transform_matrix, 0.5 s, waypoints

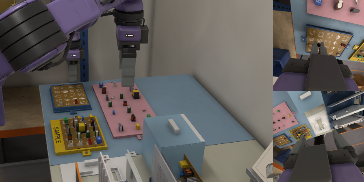R 413 -240 1115, 0 0 -100, -28 -96 0, 94. L 400 301 871, 1 0 -100, -10 -100 0, 11. Base. Camera 106 -1045 1484, 35 83 -44, 93 -36 4
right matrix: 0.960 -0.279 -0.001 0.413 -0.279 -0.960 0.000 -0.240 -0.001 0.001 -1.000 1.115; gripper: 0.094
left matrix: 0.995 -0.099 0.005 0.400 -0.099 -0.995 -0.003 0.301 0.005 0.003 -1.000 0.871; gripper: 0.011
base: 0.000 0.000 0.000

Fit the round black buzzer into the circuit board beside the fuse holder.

right matrix: 0.960 -0.279 0.000 0.413 -0.279 -0.960 0.000 -0.240 0.000 0.000 -1.000 1.115
left matrix: 0.995 -0.099 -0.004 0.341 -0.099 -0.995 -0.004 0.301 -0.004 0.004 -1.000 0.840; gripper: 0.007
